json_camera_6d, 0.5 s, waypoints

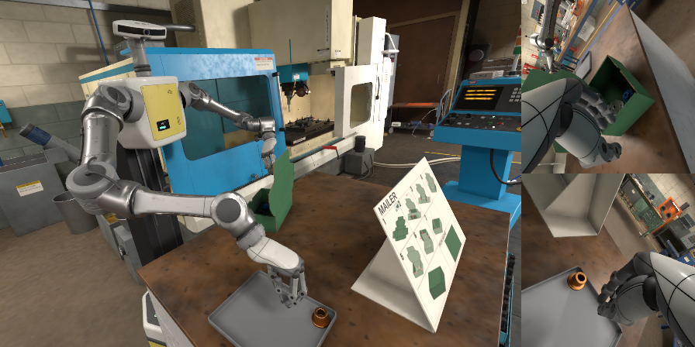R 57 273 536, 7 98 20, 94 0 -35, 0, tips 18 46 134, 26 61 135, 7 57 135, -11 44 68. L 67 -19 1177, 43 88 20, 37 -38 85, 30, tips 15 -27 134, 25 -74 135, 6 -74 135, -11 -75 132. Base. Camera 1404, -9 -93 -36
{"right": {"position": [0.057, 0.273, 0.536], "rotation": [0.341, -0.214, 0.916, 0.937, 0.000, -0.349], "gripper": 0.000, "thumb": [0.018, 0.046, 0.134], "index": [0.026, 0.061, 0.135], "middle": [0.007, 0.057, 0.135], "ring": [-0.011, 0.044, 0.068]}, "left": {"position": [0.067, -0.019, 1.177], "rotation": [-0.825, 0.294, 0.483, 0.365, -0.375, 0.852], "gripper": 0.030, "thumb": [0.015, -0.027, 0.134], "index": [0.025, -0.074, 0.135], "middle": [0.006, -0.074, 0.135], "ring": [-0.011, -0.075, 0.132]}, "base": [0.000, 0.000, 0.000]}

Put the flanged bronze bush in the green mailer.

{"right": {"position": [0.133, 0.270, 0.553], "rotation": [0.484, -0.353, 0.801, 0.845, -0.050, -0.533], "gripper": 0.046, "thumb": [0.014, 0.020, 0.134], "index": [0.026, 0.082, 0.135], "middle": [0.007, 0.082, 0.135], "ring": [-0.011, 0.044, 0.072]}, "left": {"position": [0.068, -0.019, 1.177], "rotation": [-0.825, 0.293, 0.483, 0.365, -0.375, 0.852], "gripper": 0.031, "thumb": [0.015, -0.027, 0.134], "index": [0.025, -0.074, 0.135], "middle": [0.006, -0.073, 0.135], "ring": [-0.011, -0.075, 0.132]}, "base": [0.000, 0.000, 0.000]}
